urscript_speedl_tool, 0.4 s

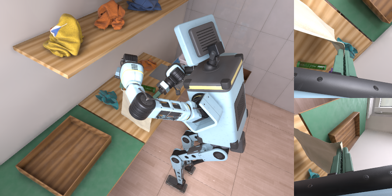R 117 830 842, -65 59 -49, -27 -77 -58, 2. L -70 820 935, -20 97 12, -97 -21 9, 2. Base. Camera 1149, 7 69 72, 99 -10 0

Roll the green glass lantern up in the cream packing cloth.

speedl(in_tool([-0.072, -0.023, 0.015, 0.02, 0.06, 0.09]), a=5) # right
rq_move(255) # right
speedl(in_tool([-0.041, 0.051, 0.031, 0.01, 0.01, 0.04]), a=5) # left
rq_move(255) # left
set_base([0.000, 0.000, 0.000])
